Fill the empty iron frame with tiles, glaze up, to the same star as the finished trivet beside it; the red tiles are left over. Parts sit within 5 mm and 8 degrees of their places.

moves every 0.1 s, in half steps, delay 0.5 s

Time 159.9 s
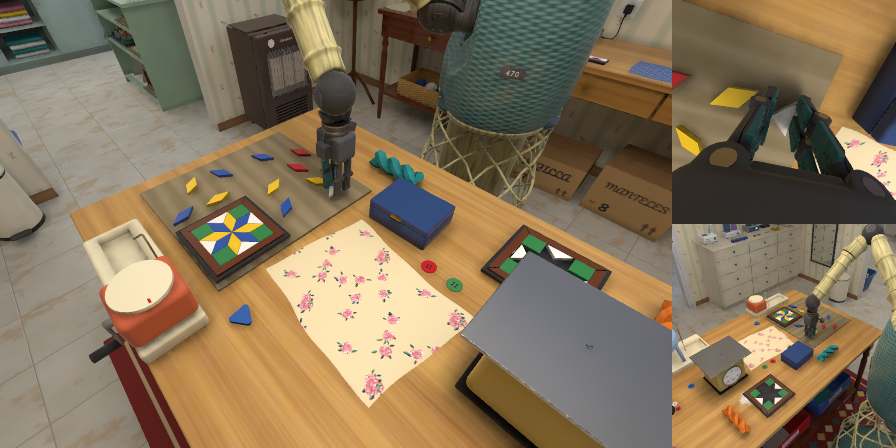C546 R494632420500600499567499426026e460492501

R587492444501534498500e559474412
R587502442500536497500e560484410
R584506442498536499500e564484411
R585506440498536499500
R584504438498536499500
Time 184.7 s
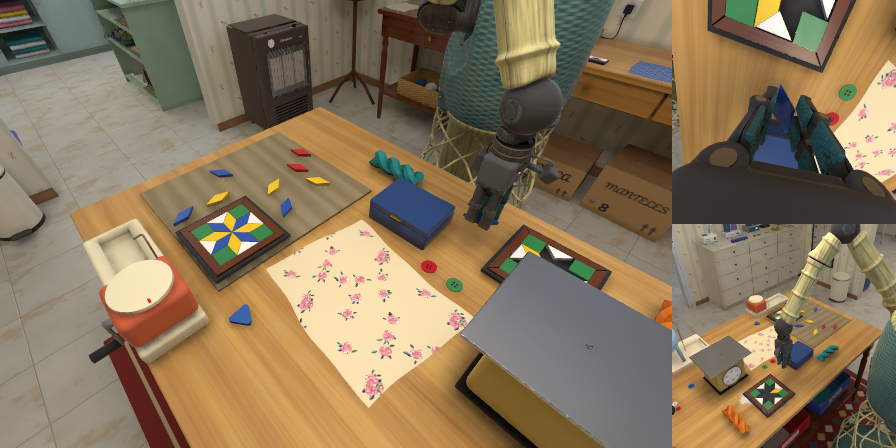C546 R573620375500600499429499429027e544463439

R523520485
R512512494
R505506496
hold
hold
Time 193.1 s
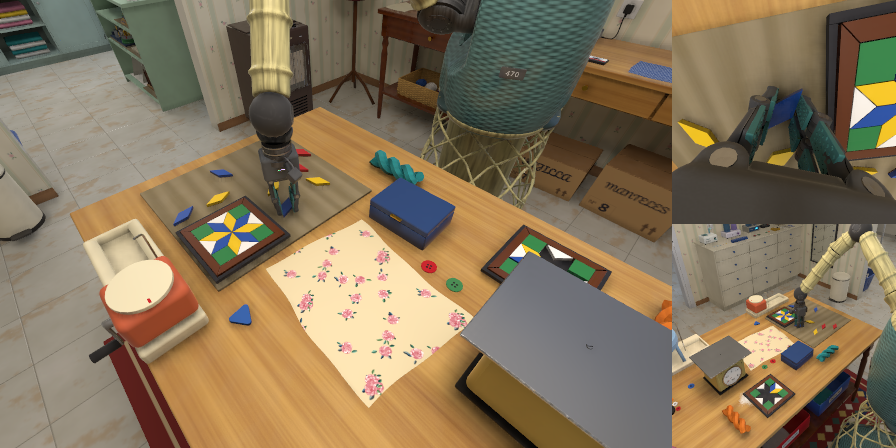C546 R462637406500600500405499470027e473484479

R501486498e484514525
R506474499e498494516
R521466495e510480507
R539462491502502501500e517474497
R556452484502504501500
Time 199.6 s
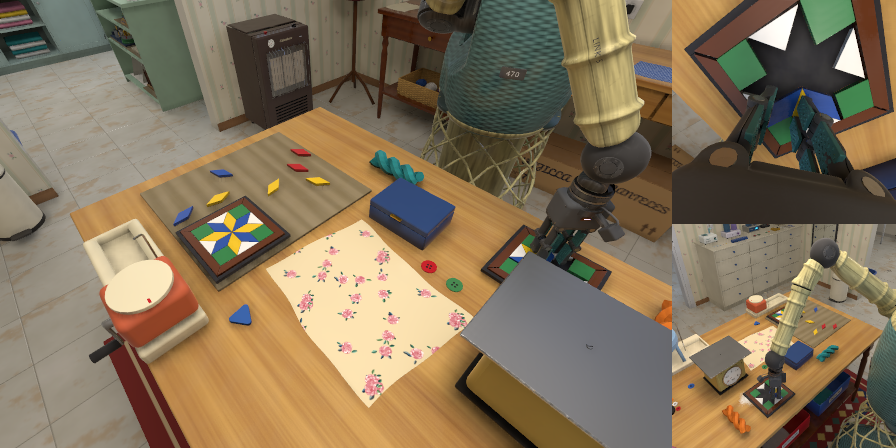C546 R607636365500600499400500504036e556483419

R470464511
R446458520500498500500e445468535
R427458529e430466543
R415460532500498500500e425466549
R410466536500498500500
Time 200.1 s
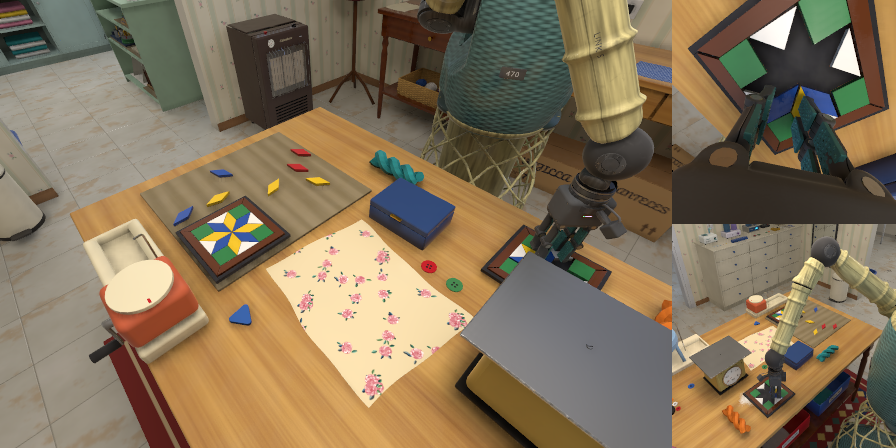C546 R607633366500600499400500504034e556481420

R407476536500498500500
R404486537502498501500
R401492537502498501500e424490547
R404496537502496501500
R404498537
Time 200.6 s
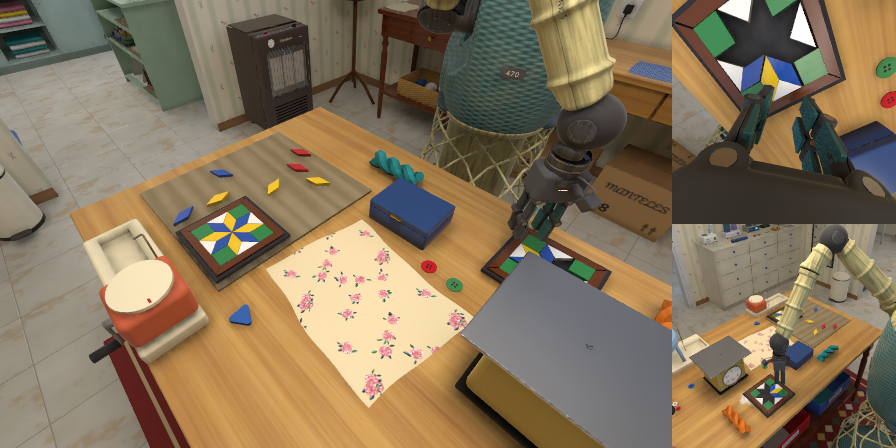C546 R591623372500600499400500503037e541472430

R404498537
R404498537500498500500e431500554
R404500537e427504556
R404500537502498501500e435506556
R404500537500496503500e441506558
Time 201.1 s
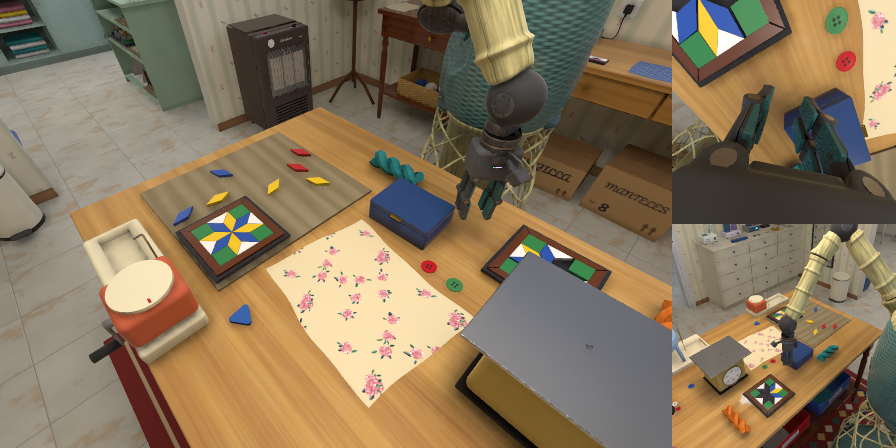C546 R564619382500600499400500500037e520468444

R405498535e441506561
R404498537502498501500e442508564
R403500536502498501500e443512565
R404500534e446514565
R405500535499498502500e449514567
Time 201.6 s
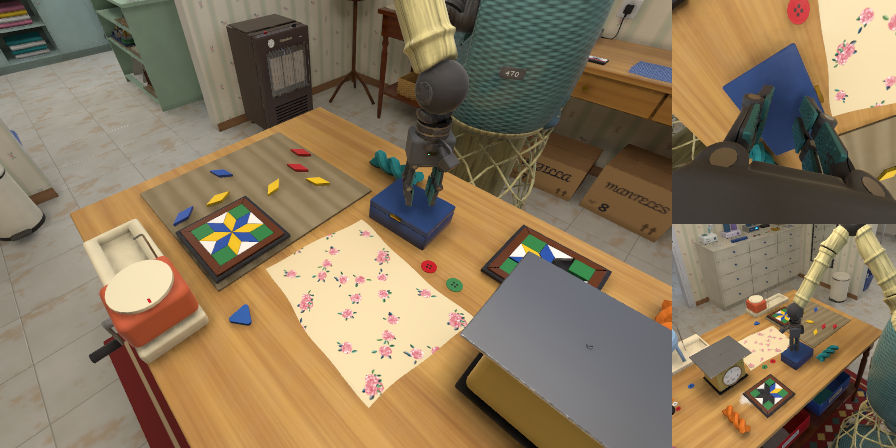C546 R537619393500600499400500498037e501468460

R404500537500496503500e452516569
R404500537
R404502534502498501500
R407504534500498500500e459524564
R405508535499498502500e459530564
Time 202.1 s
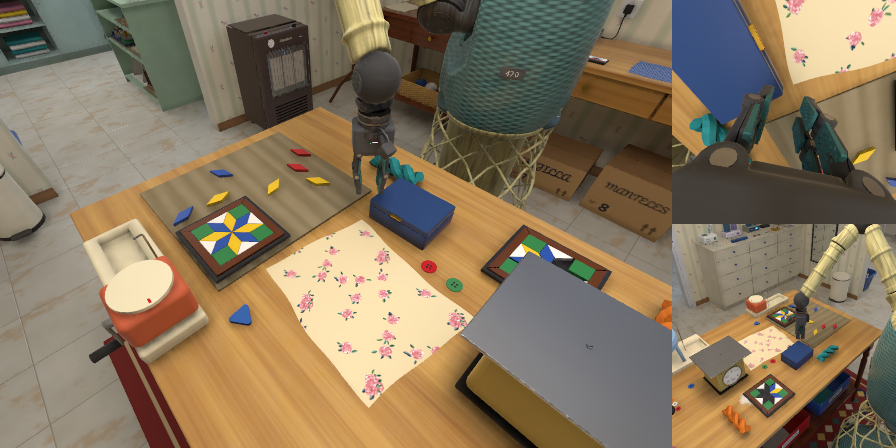C546 R510619403500600500400500496037e484471479

R403518536500498503500e463532555
R405528535500498503500e466536544
R413536531e467536535
R423538528502498501500
R439536523
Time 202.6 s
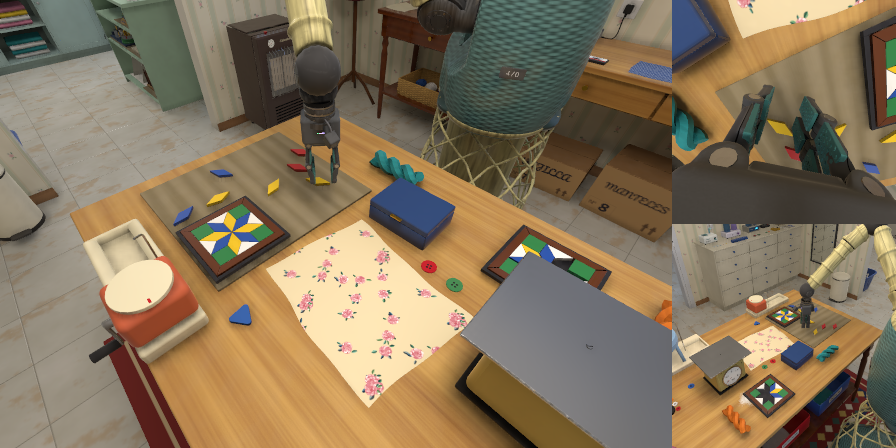C546 R483619413500600499400500493037e471477499

R458532514499498502500
R475520507
R488508503
R496504502
hold
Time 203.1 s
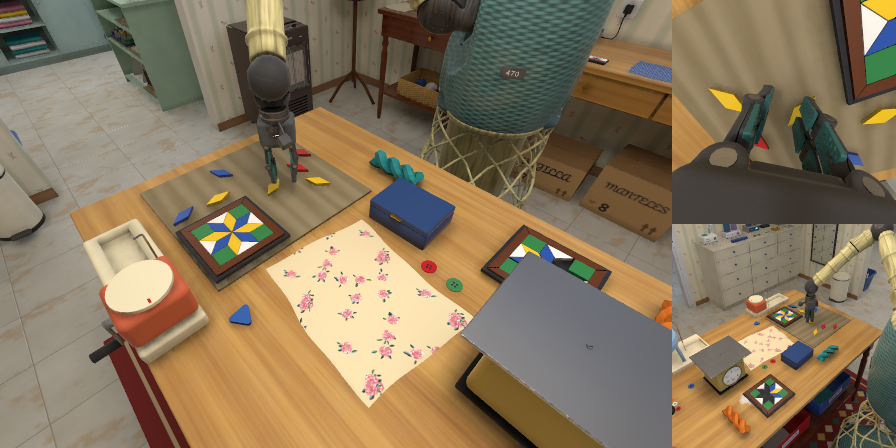C546 R458627423500600500400500491037e461488511

hold
hold
hold
hold
R504498498
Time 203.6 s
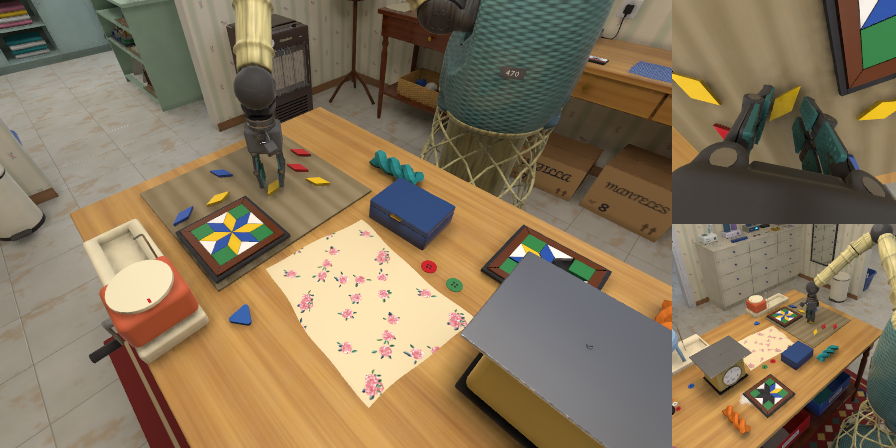C546 R451633426499600499400499490037e458492513

hold
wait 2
R500508500e497508498
R501518498e494512491
R501520498e495512489
R501514498e497508490
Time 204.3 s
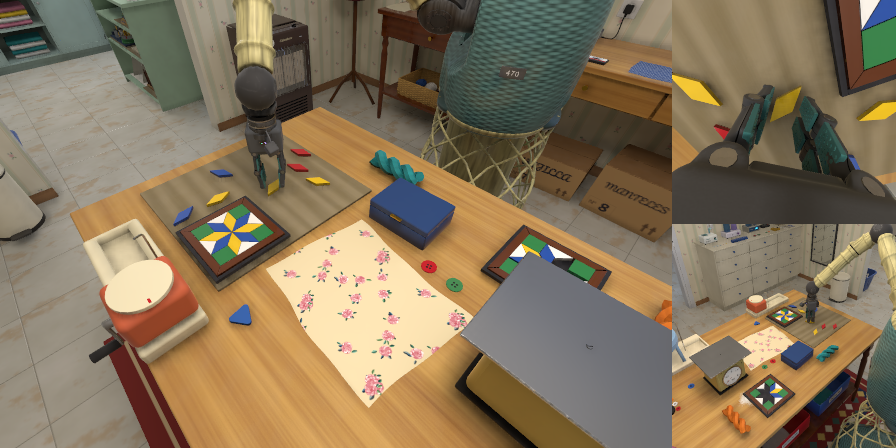C546 R452633425499600499400499490037e458492512

R502508501e499506494
Re500502497
hold
R501500498500500500485
hold
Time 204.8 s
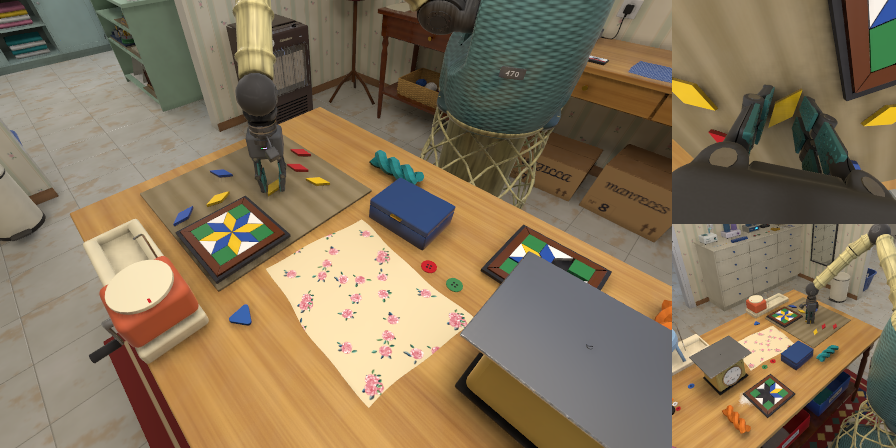C546 R452637425499600499400499490037e458493511

hold
R502498501
R502496501
R502486501500500500494
R504476498
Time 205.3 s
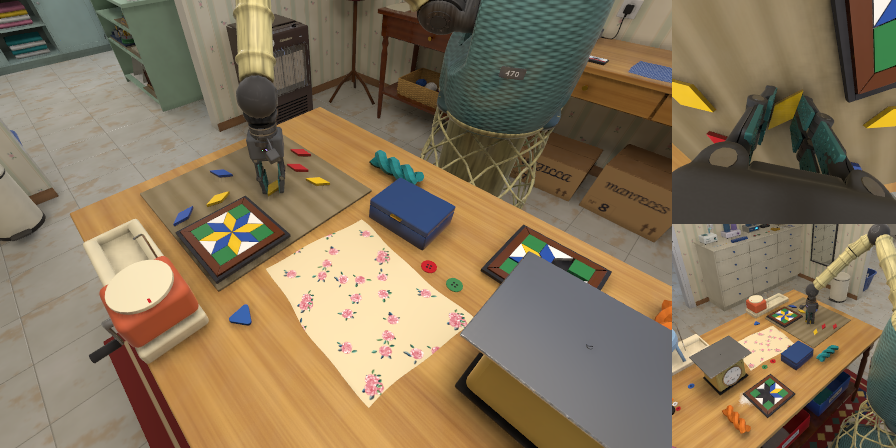C546 R452637425499600499400499490027e457494510

R515468493502502501500
R528462485502506501500e515476496
R549454474500510500500
R568450468500512500500
R580454461500514500500e538456461
R588462457501514498500e536462454
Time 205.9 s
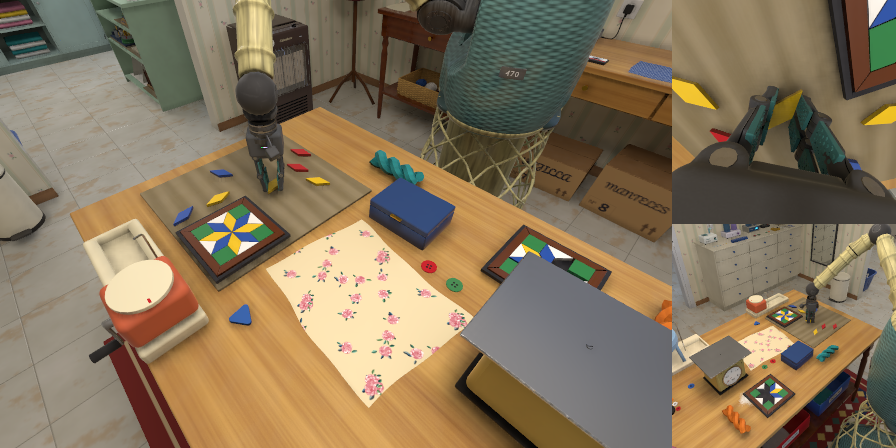C546 R452635425499600499400499490027e458493511

R588474457501516498500e538464444
R590484457500516500500e543468437
R592492455498516499500
R592494455498516499500
R589496456498516499500
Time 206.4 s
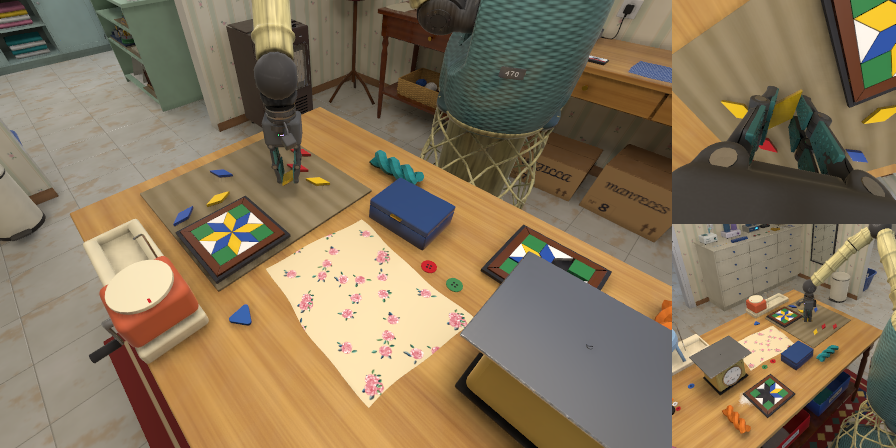C546 R467623418498600499400498500027e466482505

R589498456501516498500e550482430
R589500456501518498500e549488432
R589500456498518499500e555486434
R589498456498516499500e558488436
R589498456500516500500e563490437
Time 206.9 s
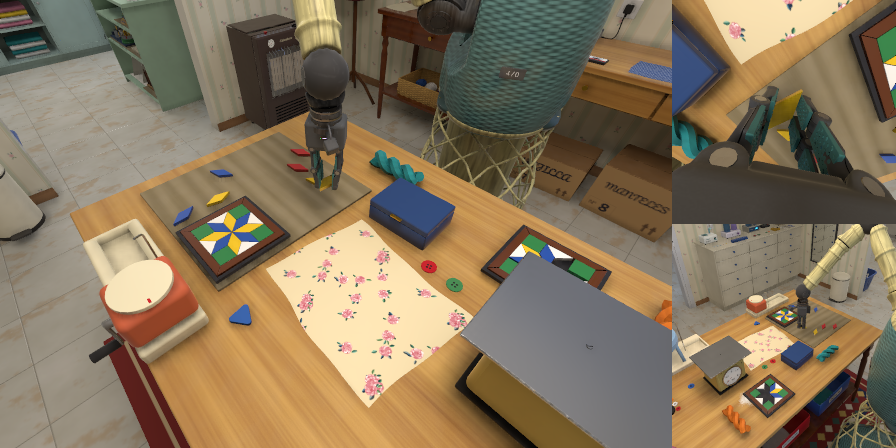C546 R491619405499600500401499515027e479473486

R587500454500516500500e563492440
R589500456498516499500e564494442
R589500456498516499500e566496446
R589498456498516499500e567498448
R589498456500516500500e567500452
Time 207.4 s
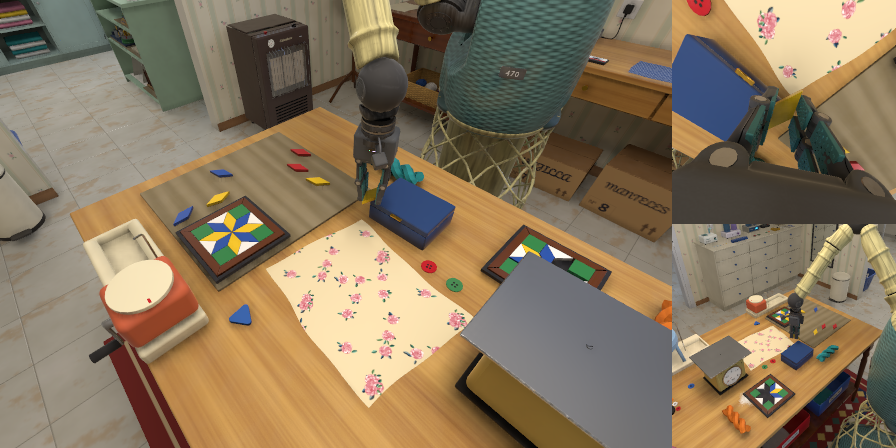C546 R516618393499600500405499531027e496468466

R589500456500516500500
R589502456498516499500
R588502457498516499500
R589506456498516499500e564512455
R589510456498516499500e562518456
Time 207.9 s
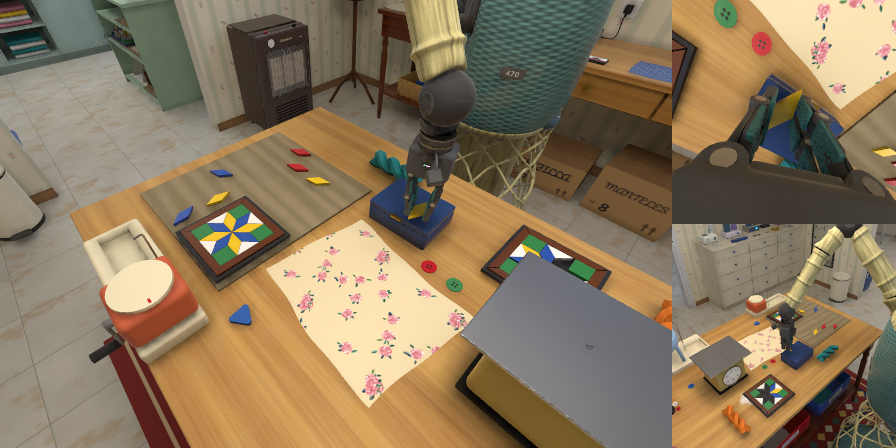C546 R541618380499600500411499546027e515466450

R588520457500516500500
R588528457500516500500
R581538460498514499500
R573546464498512499500
R555540471498510499500e546538464
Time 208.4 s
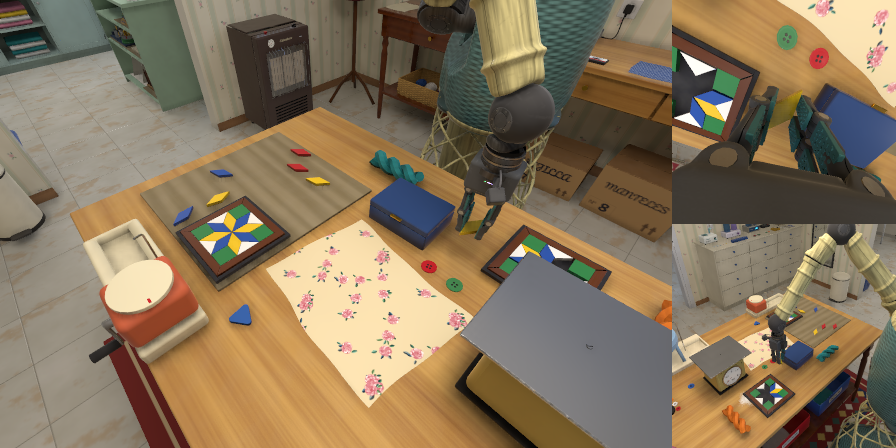C546 R566619368499600500419499559027e535468437

R538530481498508499500
R523518489
R511510495500502500500
R504506498
hold
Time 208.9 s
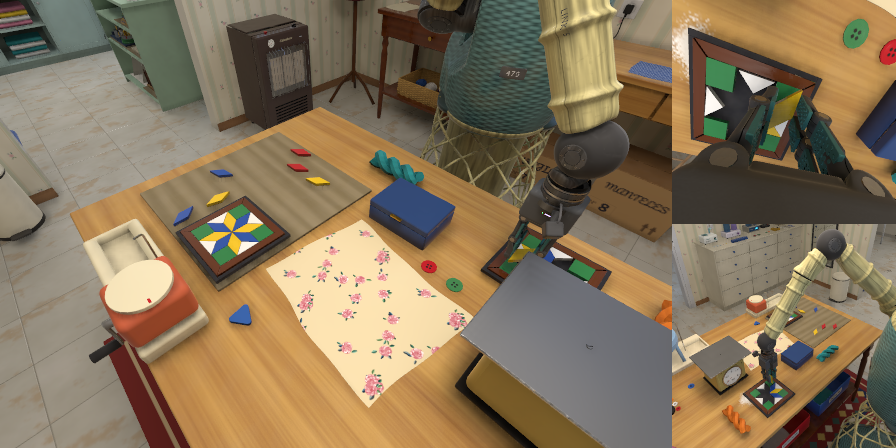C546 R589628356499600500428499570027e555477423

hold
hold
hold
hold
R499500502
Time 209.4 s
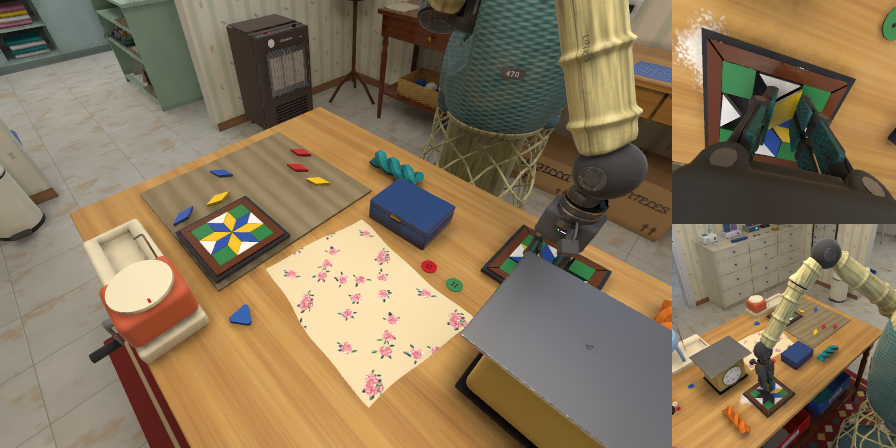C546 R595633353499600500432499573027e560482419

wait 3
R498504499498500499500
R498508499
R500508500
R500506500
R499506502
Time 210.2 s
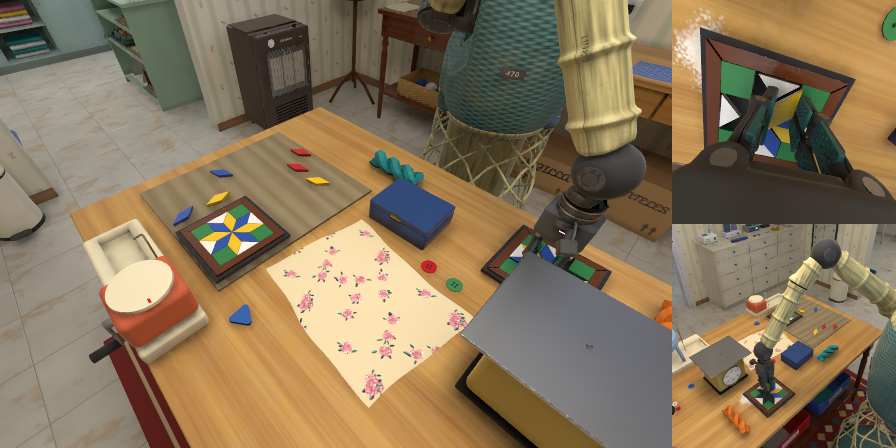C546 R595633353499600500431499573027e560481419

R498506503
R498504503
hold
R499500502
hold
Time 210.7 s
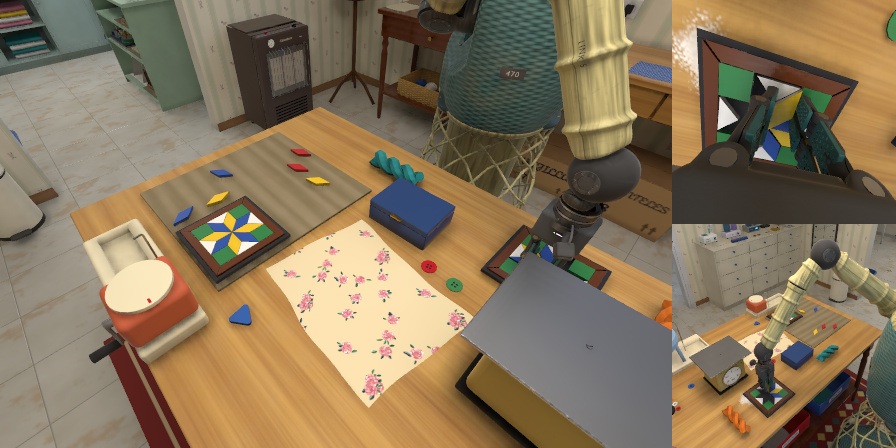C546 R595635353500600499432500573027e560482419

R499500502500502500510
R499500502500502500507
hold
hold
R500498500
R500488500
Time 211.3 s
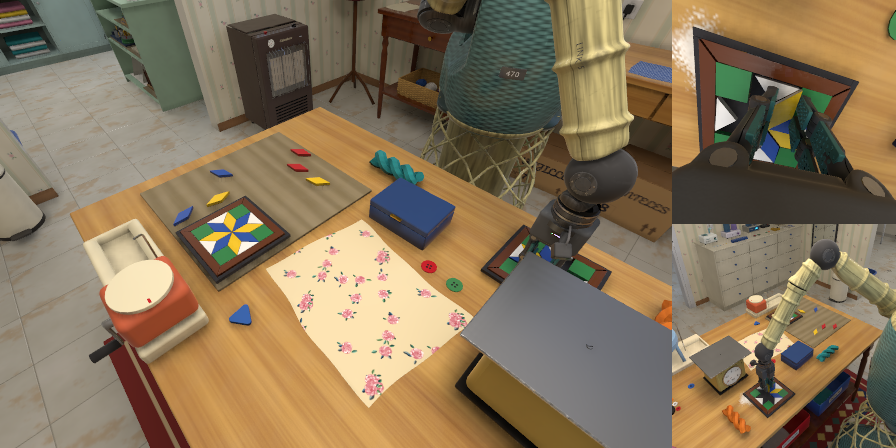C546 R594636353500600499432501573027e560483418

R497476500500498500503
R486466505
R470462508
R450462511e456474527
R432462515e443472531
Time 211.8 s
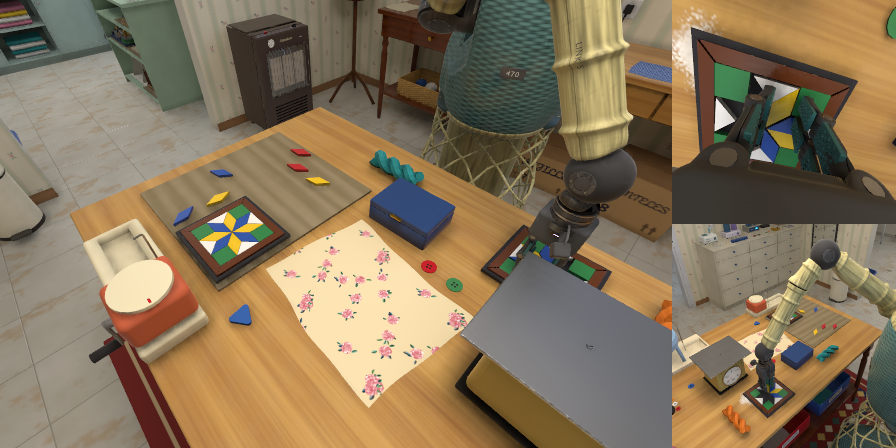C546 R594636354500600499432500573034e560482419

R418464522e434472536
R409466523e432474540
R404474524502500501500e432480540
R401482525e431486537
R399490523e431492534
